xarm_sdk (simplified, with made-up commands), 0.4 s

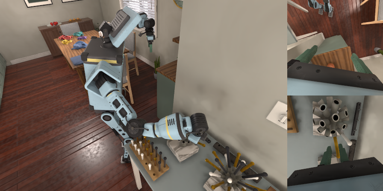R 504 -547 1003, 18 18 -97, 69 67 25, 24. L 341 291 1216, 0 0 -100, 0 100 0, 110. Base. Camera 215 -1002 1742, 2 77 -64, 100 -7 -6
right.set_servo_cartesian([504.0, -547.1, 1002.6, 165.3, -0.5, 134.4])
right.set_gripper_position(182)
left.set_servo_cartesian([340.6, 290.9, 1216.4, -180.0, 0.1, -179.9])
left.set_gripper_position(850)
base.move(0.0, 0.0, 0.0)

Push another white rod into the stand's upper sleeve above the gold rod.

right.set_servo_cartesian([442.9, -559.8, 1009.2, 166.2, 9.2, 135.0])
left.set_servo_cartesian([340.5, 290.7, 1216.3, -180.0, 0.1, -179.9])
base.move(-0.1, 0.2, 0.0)
